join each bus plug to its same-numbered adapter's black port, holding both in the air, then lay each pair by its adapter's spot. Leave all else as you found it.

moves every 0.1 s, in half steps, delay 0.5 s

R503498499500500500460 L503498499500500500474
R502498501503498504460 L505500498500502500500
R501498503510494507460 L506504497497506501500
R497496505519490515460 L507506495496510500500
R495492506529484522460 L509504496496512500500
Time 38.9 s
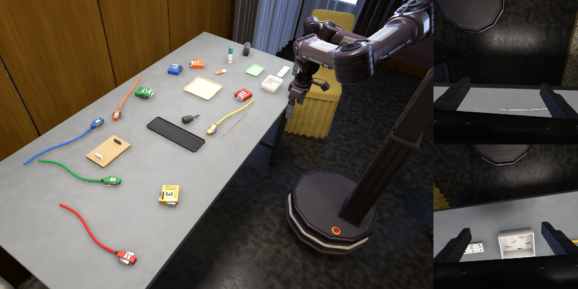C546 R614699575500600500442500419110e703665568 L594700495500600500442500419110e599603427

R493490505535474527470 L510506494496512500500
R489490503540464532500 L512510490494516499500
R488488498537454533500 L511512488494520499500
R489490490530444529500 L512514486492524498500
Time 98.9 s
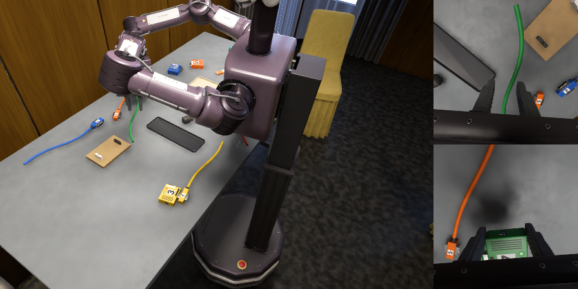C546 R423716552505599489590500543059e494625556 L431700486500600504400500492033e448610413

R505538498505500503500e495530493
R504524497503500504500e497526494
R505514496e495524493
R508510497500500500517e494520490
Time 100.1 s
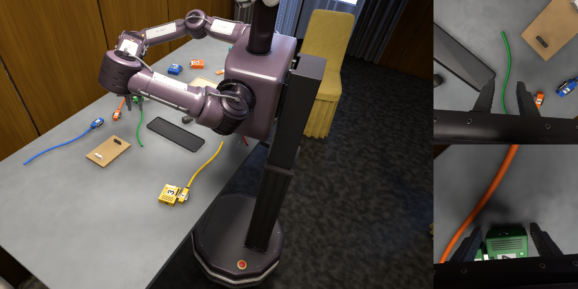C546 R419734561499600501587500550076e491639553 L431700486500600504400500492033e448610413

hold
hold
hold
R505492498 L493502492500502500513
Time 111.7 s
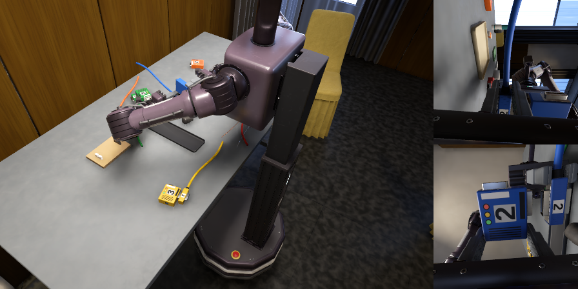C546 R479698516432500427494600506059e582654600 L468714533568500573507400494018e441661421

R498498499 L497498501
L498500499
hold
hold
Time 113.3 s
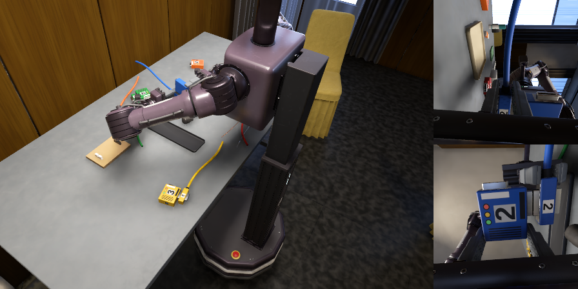C546 R479698516432500427494600506059e581654600 L467711533569500572506400494018e440660420

R494516511503504495500 L514484494501506494500
R494518512503506495500 L517480493501506494500
R494520515 L520478492501506494500
R493520517504506493500 L520480492500508491500
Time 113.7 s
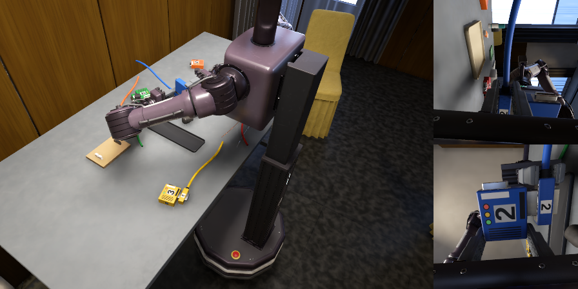C546 R479698516432500427493600506059e580654600 L467710533569500572505400494018e440659420

R491520518 L520482492
R491522518504508493500
R492520516
R494514512503504495500 L514486494501504494500
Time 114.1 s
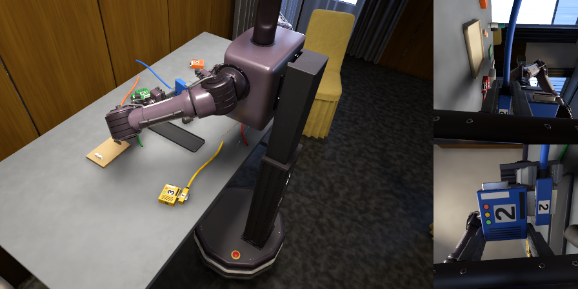C546 R479698516431500427494600506059e580654600 L467709533570499572504400495018e440659420

R497508510501502498500 L509490496502502496500
R498504504500500500500 L506494497503500499500
R501500498500500500500 L504496497502500501500
R502496496500500500500 L501498498502500501500
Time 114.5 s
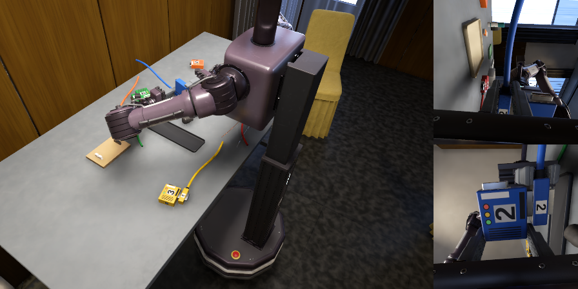C546 R479699516431501427494600506059e580654600 L468709533570499571503400496018e440659420

R502494496499500502500 L501500498
L501502498501498503500
hold
R502496496499498502500
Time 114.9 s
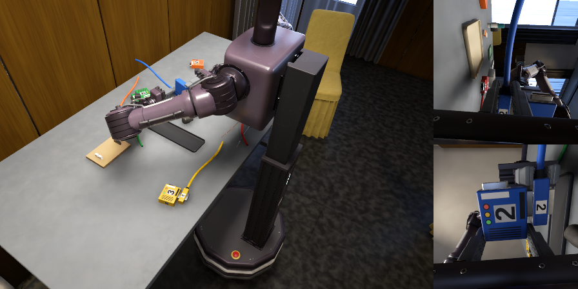C546 R479698516432500427493600506059e580654600 L467709533569499572504400495018e440659419

hold
hold
L501498498500500500500
hold
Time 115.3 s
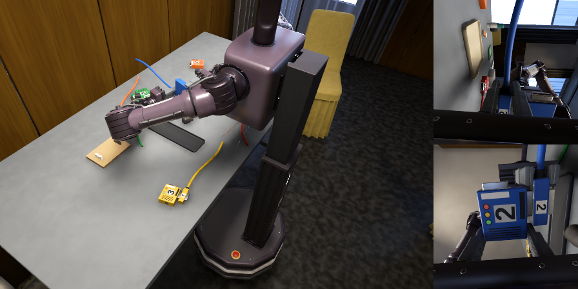C546 R479698516432500427493600506059e581654600 L467709533569499572504400495018e440659419

hold
hold
L503500499500500500515
hold
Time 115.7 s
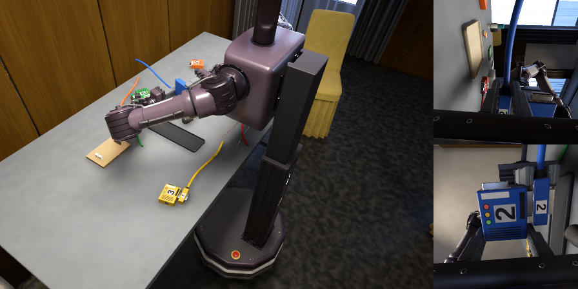C546 R479698516432500427493600506059e580654600 L467709533569499572504400495018e440659419

hold
hold
hold
hold
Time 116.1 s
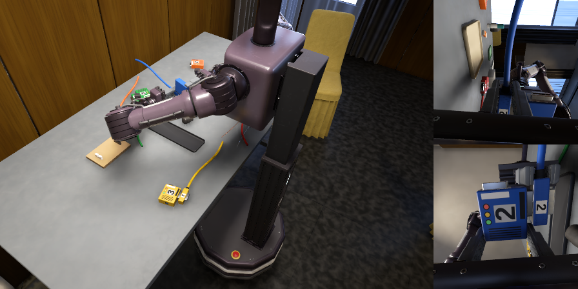C546 R479698516432500427493600506059e580654600 L467708533569499572504400495018e440659419

hold
L498498495
R500500500502502501500 L494498490
L486498484498500504500
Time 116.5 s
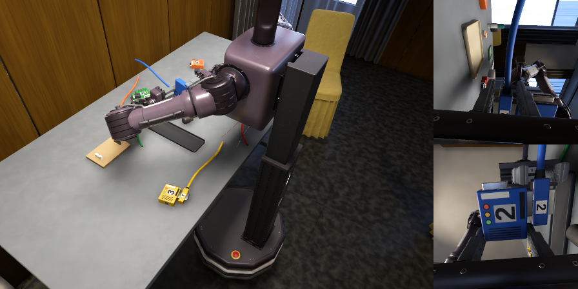C546 R479698516432499426493600505059e580654600 L467709533569499572504400495033e440659419

L481498476495500506500
L477498470486500513500
L477498470477498522500
R503498499 L479494475466498534500
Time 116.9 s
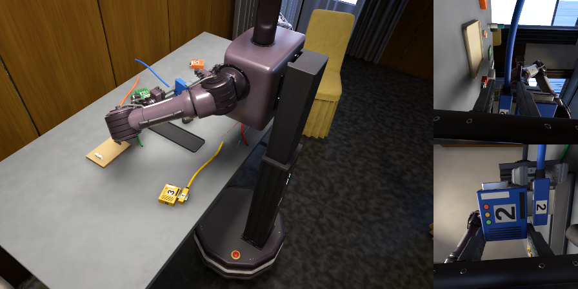C546 R479698516432499427493600506059e580654600 L467709533569499572504400495033e440659419

L484494478455498542500e496404487
R502500510505494498500 L487494477451498547500e502414492
R501504523509486496500 L486496475449498550500e503420504
R500508543518476491500 L483494473446496551500e503420524
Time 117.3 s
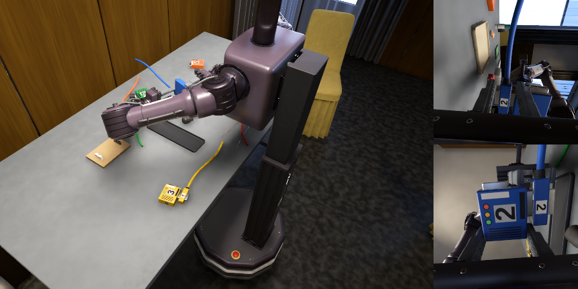C546 R478698516432500427493600506059e580654600 L462709528568510572511401503033e440654415

R496512563527466487500 L483490473446496551500e504416545
R494514585535456484500 L483488476453496548500e507420560
R495516601541448483500 L483490480458498541500
R491516608546446486500 L486492484468498531500
